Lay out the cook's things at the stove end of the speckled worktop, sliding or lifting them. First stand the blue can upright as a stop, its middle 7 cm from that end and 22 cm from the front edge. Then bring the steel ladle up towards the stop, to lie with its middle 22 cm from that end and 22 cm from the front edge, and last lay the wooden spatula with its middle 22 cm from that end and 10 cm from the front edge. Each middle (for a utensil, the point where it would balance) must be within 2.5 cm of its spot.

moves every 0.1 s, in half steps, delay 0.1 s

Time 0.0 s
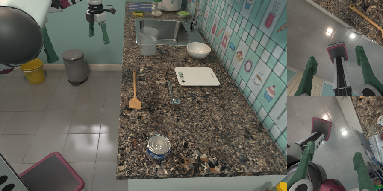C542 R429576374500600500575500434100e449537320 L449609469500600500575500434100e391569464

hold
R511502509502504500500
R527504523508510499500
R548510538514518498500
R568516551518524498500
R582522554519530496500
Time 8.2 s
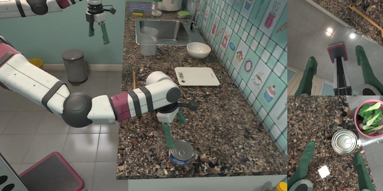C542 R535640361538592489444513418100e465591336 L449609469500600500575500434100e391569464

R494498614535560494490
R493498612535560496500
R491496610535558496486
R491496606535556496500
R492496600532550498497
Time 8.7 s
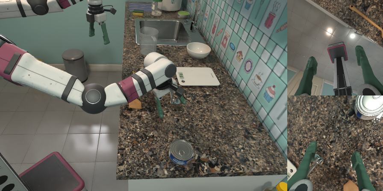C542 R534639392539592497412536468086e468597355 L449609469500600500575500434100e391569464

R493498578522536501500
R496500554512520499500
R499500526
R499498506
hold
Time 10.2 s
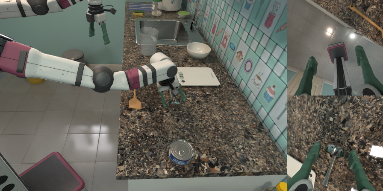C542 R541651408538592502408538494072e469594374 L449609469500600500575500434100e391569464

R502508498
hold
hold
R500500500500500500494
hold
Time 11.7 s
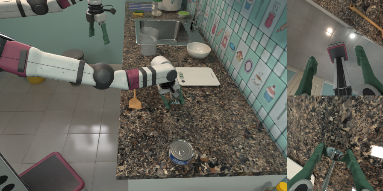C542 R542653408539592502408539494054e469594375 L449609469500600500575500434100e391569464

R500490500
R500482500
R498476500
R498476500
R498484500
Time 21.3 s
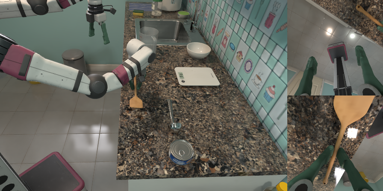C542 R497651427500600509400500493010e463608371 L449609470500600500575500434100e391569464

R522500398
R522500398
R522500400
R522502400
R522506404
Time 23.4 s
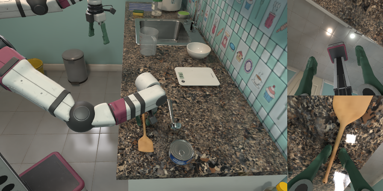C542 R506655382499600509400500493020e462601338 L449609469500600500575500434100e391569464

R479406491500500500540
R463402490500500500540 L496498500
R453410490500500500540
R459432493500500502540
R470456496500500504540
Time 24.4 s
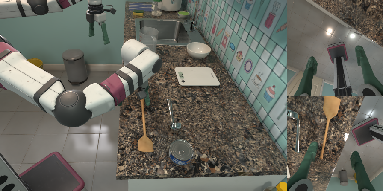C542 R495627379499600509400500493100e463583327 L449609469500600500575500434100e391569464

hold
hold
hold
hold
hold
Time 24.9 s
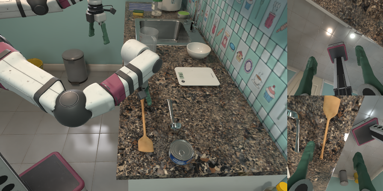C542 R495627379499600509400500493100e463583327 L449609469500600500575500434100e391569464

hold
hold
hold
hold
hold
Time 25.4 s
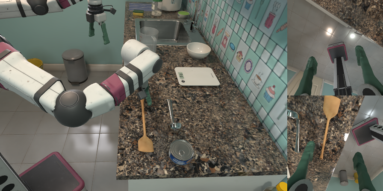C542 R495627379499600509400500493100e463583327 L449609469500600500575500434100e391569464

done
